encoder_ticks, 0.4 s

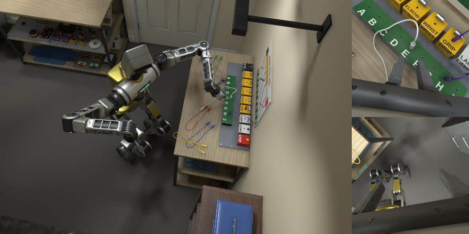R joints -8 126 31 108 -50 97 -148, 339 -318 335, 0 0 -100, 0 -100 0, 110. L joints 89 68 -97 115 -131 96 110, 452 411 115, 30 56 -78, 89 -46 1, 26. Torso joints 325. Base. Camera 836 -627 1634, -30 39 -87, 77 64 3
1962,3477,2403,3272,1483,3148,369,110,3057,2819,947,3351,560,3142,3298,26,325,0,0,2048

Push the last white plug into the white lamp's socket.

1964,3479,2401,3271,1485,3148,367,110,3092,2838,1015,3299,893,3128,3290,26,325,0,0,2048
